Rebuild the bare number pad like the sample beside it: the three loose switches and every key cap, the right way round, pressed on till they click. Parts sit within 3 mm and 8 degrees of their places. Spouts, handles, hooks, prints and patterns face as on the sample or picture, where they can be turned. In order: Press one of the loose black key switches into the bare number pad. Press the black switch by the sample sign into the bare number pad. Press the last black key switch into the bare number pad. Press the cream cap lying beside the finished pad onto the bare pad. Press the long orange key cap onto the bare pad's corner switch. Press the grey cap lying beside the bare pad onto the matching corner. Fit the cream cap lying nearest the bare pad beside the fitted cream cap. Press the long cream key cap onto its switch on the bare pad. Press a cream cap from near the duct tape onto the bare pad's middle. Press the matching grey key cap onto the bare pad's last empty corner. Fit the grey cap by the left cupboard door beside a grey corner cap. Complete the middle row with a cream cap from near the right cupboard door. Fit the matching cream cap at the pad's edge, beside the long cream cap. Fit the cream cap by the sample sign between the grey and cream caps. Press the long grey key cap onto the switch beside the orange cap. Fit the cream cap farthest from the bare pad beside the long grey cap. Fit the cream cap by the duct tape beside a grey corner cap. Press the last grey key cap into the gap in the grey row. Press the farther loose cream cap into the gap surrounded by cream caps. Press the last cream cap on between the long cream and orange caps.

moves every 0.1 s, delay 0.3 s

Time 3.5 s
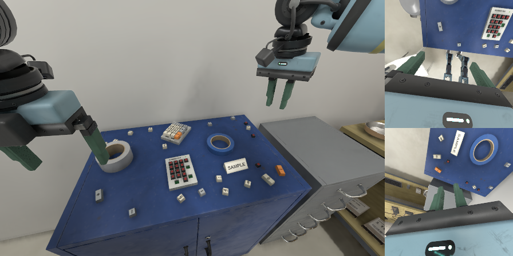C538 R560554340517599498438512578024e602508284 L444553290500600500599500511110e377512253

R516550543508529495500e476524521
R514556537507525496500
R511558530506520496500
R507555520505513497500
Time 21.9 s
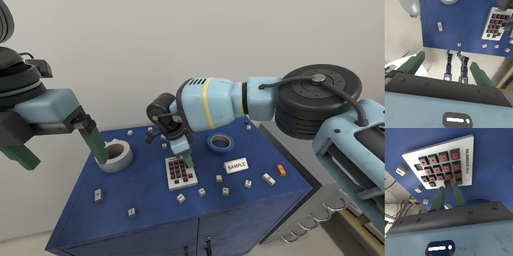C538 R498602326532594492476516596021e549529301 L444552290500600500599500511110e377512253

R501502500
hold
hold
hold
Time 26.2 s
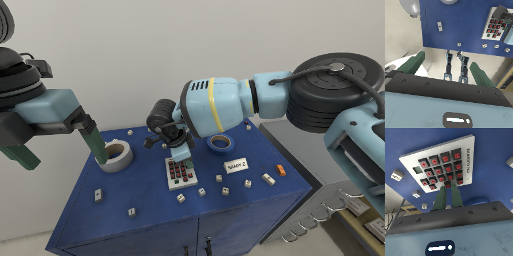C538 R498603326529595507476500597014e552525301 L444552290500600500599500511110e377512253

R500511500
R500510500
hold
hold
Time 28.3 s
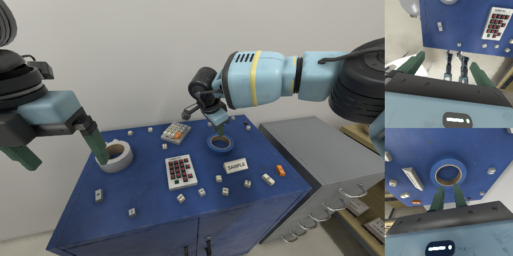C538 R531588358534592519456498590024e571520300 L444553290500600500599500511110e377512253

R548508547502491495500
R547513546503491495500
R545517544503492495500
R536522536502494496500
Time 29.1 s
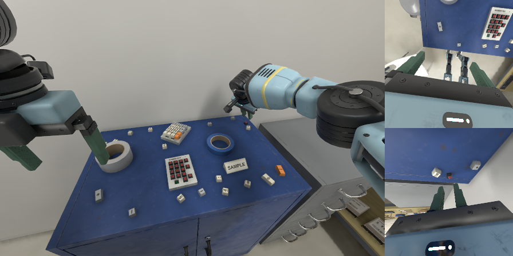C538 R570599394540586532436500577024e572538303 L444553290500600500599500511110e377512253

hold
hold
hold
hold
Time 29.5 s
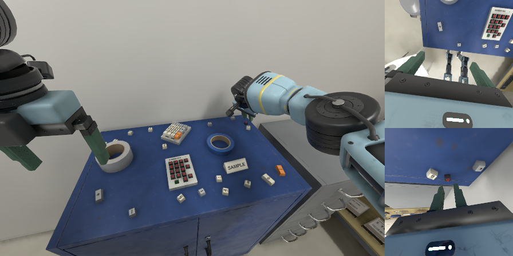C538 R570601395540586533436500577024e571541304 L444552290500600500599500511110e377512253

R500503501500506500500
R500506501500512500500
R499507500500512500500
R499504499500508500500
R500502498
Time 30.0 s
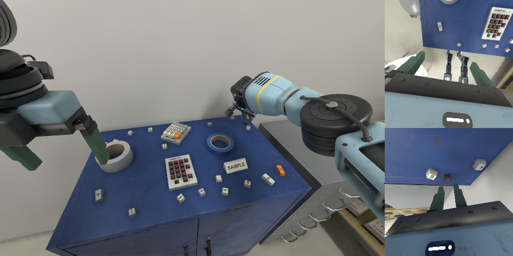C538 R570603395542586530443500582024e564545304 L444553290500600500599500511110e377512253

Re492505499
hold
hold
hold
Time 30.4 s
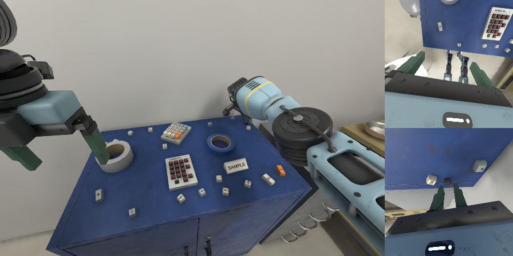C538 R570604395544586527449499586024e556550304 L444553290500600500599500511110e377512253

R500496500e506495501
R500492499501502501500e514490502
R500489500505508507500e526483502
R499490500509514513500
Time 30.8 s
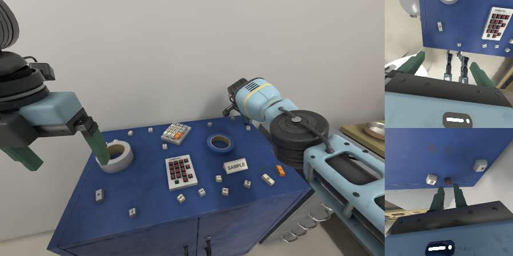C538 R570604395544586526449500586024e557550304 L444553290500600500599500511110e377512253

R499491500512520519500
R498494500514525523500
R499496501513527525500
R498498501512528526500
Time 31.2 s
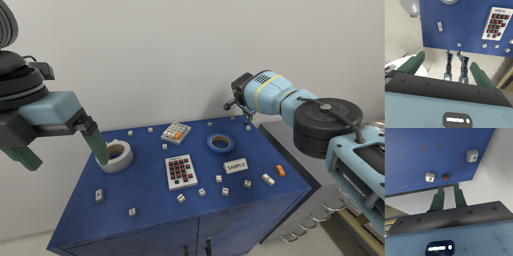C538 R569599395532590530474478594024e570543304 L444553290500600500599500511110e377512253

R498499501510528526500
R498500501508528527500
R498501501506528528500
R499502501505528528500
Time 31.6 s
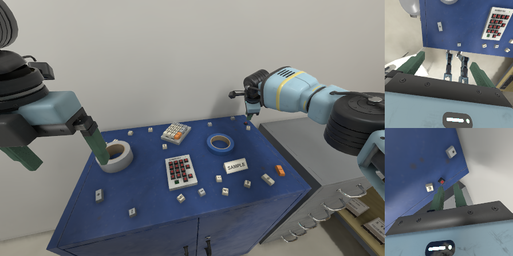C538 R568598395514592536519462591024e584540302 L444553290500600500599500511110e377512253

R499503501503528528500
R498504500501527527500
R498504501500523524500
R499505501499518520500
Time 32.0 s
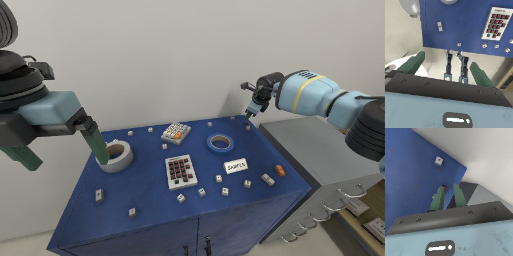C538 R568599395492590542568474569024e594543298 L444553290500600500599500511110e377512253

R499505500499511513500
R499504500500505507500
R500502500
hold
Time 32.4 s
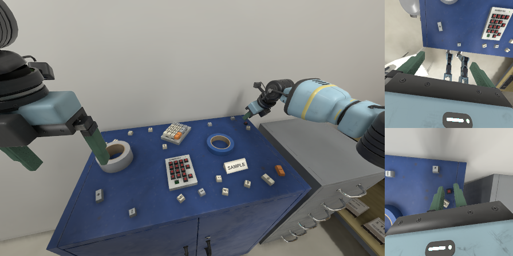C538 R567601395478586545588498547024e600546296 L444553290500600500599500511110e377512253

hold
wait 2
R499506500
R499512500
R499513500
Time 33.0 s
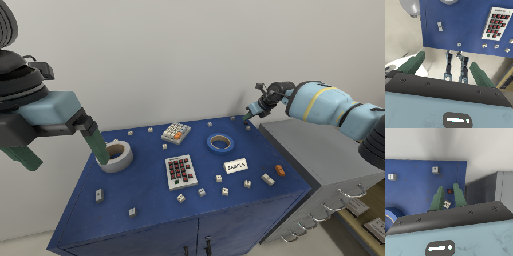C538 R567601395476586546589500546024e600547296 L444553290500600500599500511110e377512253

R500510500
R500506500
R500503500
R500501500
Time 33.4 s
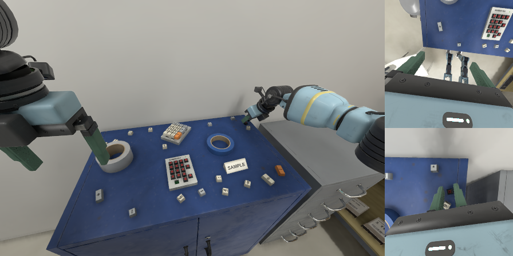C538 R567606395476586546589500546024e600549296 L444553290500600500599500511110e377512253

R500501500499500500489
hold
R500500500500500500500
hold
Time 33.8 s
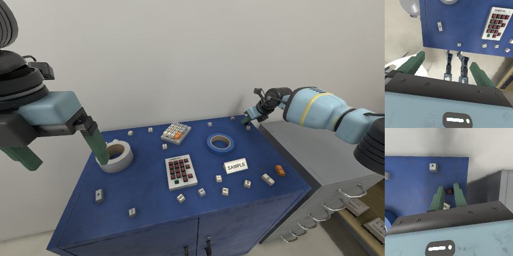C538 R567607395476586545589500546017e600550296 L444553290500600500599500511110e377512253

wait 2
R500496500 L501501503
R498491498 L503502508499500500460
R491481491 L509506519498499500460
R483473483500501500500 L514510530498498500460
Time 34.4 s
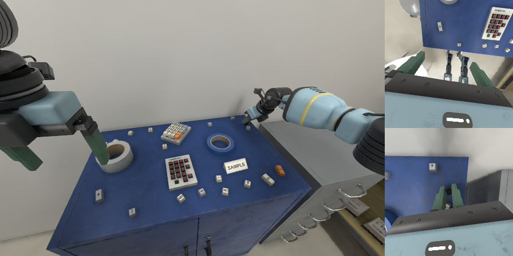C538 R567607395476586545589500546015e600550296 L444553291500600500599500511110e378512253

R473473472500503500500 L518514541497498499460
R463477462499503500500e516476489 L521517547496498499460e531504532
R457482456499503500500 L522521551497497499462e535507533
R454486453500504500500 L523523552497497500500e540511534
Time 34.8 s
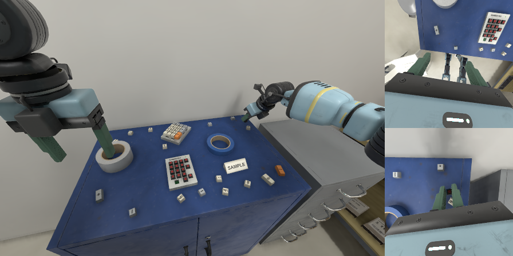C538 R560597388477586546590500544015e605543293 L450557303501600496599500513063e385513263

R453491452500504500500 L523527552496497500500e543516533
R453493452499504500500 L522530550497497500500e544519530
R452496452499504500500 L521534548497498499500e545522526
R452497451499504500500 L519538546497498499500
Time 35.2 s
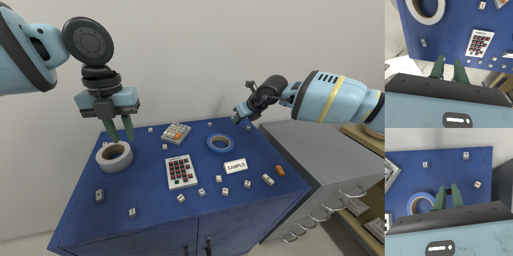C538 R543591371480586547592499540015e608534290 L459565322502599490599500517025e402518278

R453500451499504501500 L517543540498498500500
R453502452500503501500 L515548533499498500500
R452504452500503500500 L510546523500499500500
R453506452499504500500e457494515 L505539514500500500500
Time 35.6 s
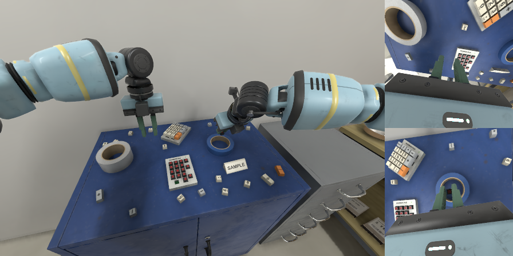C538 R523589350483586548594499534015e601530294 L467581342504599484598500520025e423530288

R453509452499504500500e452494514 L502527507
R456513454500504500500e449498512 L501514502
R463517461500503501500 L500505501
R472521470500502501500
